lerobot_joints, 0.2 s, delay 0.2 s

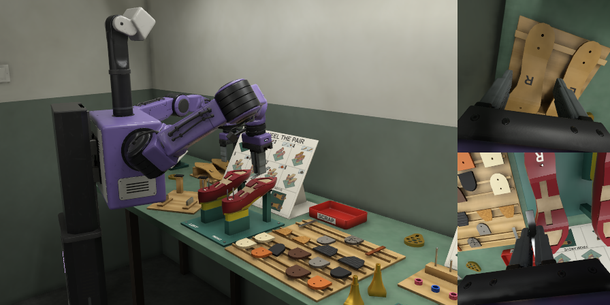R joints 133 41 59 115 -41 -87 74, 452 -132 212, 11 2 -99, -25 97 -1, 11. L joints 107 25 -8 34 26 -85 110, 621 514 88, 0 0 -100, -93 -37 1, 68. Torso joints 664. Base. Camera -201 -1443 621, 37 90 -23, 92 -39 -3
{"right_j1.pos": 133.1, "right_j2.pos": 40.7, "right_j3.pos": 58.6, "right_j4.pos": 115.2, "right_j5.pos": -41.1, "right_j6.pos": -87.3, "right_j7.pos": 74.3, "right_grip.pos": 12, "left_j1.pos": 106.7, "left_j2.pos": 24.7, "left_j3.pos": -8.1, "left_j4.pos": 34.0, "left_j5.pos": 25.6, "left_j6.pos": -84.8, "left_j7.pos": 110.2, "left_grip.pos": 73, "t1.pos": 663.8, "forward.pos": 0.0, "left.pos": 0.0, "turn_left.pos": 0.0}

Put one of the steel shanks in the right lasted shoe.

{"right_j1.pos": 131.4, "right_j2.pos": 39.7, "right_j3.pos": 56.2, "right_j4.pos": 125.1, "right_j5.pos": -53.4, "right_j6.pos": -76.4, "right_j7.pos": 81.4, "right_grip.pos": 9, "left_j1.pos": 106.8, "left_j2.pos": 24.6, "left_j3.pos": -8.2, "left_j4.pos": 34.1, "left_j5.pos": 25.6, "left_j6.pos": -84.7, "left_j7.pos": 110.1, "left_grip.pos": 73, "t1.pos": 663.6, "forward.pos": 0.0, "left.pos": 0.0, "turn_left.pos": 0.0}
